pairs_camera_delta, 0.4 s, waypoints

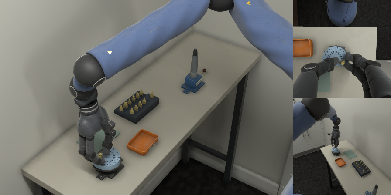R -144 181 1458, 15 81 56, -60 53 -60, 16, tips 0 -20 176, 15 18 178, -15 19 178. Base. Camera 1126, 0 -79 -62

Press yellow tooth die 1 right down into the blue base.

position x=-2 y=-11 z=-11 rotation rx=+7.0 ry=+0.5 rz=+1.3 grip=+1 thumb thumb_x=+0 thumb_y=-1 thumb_z=+0 index index_x=+0 index_y=+1 index_z=+0 middle middle_x=+0 middle_y=+0 middle_z=+0 | base forward=+0 left=+0 turn_left=+0.0
